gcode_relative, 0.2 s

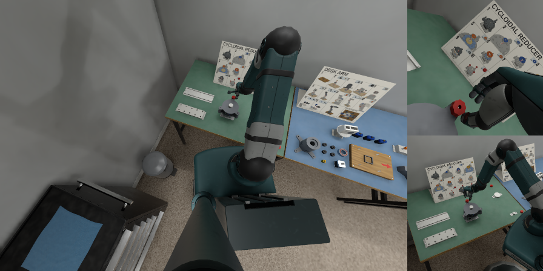R 599 -107 130, 0 0 -100, 98 -22 0, 31, tips 15 23 125, 21 69 126, 4 69 125. Base. Camera -5 169 927, 36 -2 -93, -7 -100 0

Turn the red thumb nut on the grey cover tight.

G91 G1 X-1.2 Y20.1 Z0.2 A0.0 B0.0 C2.0 S29.4
